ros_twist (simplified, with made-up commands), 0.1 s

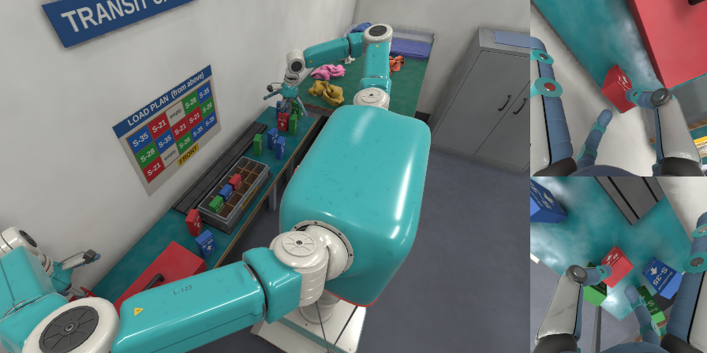R 408 -458 114, 18 1 -98, 7 -100 0, 26, tips 0 -20 123, 96 0 108, 0 20 124, -96 0 109. L 521 494 105, 1 -1 -100, -97 -23 -1, 27, tips 0 20 123, 94 0 111, 0 -20 123, -93 0 112. Base. Camera -2 472 744, 33 -60 -73, -88 -47 -2

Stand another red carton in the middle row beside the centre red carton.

right_twist: {linear: {x: 0.003, y: 0.000, z: -0.009}, angular: {x: 0.00, y: 0.00, z: 0.00}}
right_gripper: {position: 0.027}
right_thumb: {thumb_x: 0.000, thumb_y: 0.000, thumb_z: 0.000}
right_index: {index_x: 0.000, index_y: 0.000, index_z: 0.000}
right_middle: {middle_x: 0.000, middle_y: 0.000, middle_z: 0.000}
right_ring: {ring_x: 0.000, ring_y: 0.000, ring_z: 0.000}
left_twist: {linear: {x: 0.000, y: 0.000, z: 0.000}, angular: {x: 0.00, y: 0.00, z: 0.00}}
left_gripper: {position: 0.027}
left_thumb: {thumb_x: 0.000, thumb_y: 0.000, thumb_z: 0.000}
left_index: {index_x: 0.000, index_y: 0.000, index_z: 0.000}
left_middle: {middle_x: 0.000, middle_y: 0.000, middle_z: 0.000}
left_ring: {ring_x: 0.000, ring_y: 0.000, ring_z: 0.000}
cmd_vel: {linear: {x: 0.000, y: 0.000}, angular: {z: 0.00}}
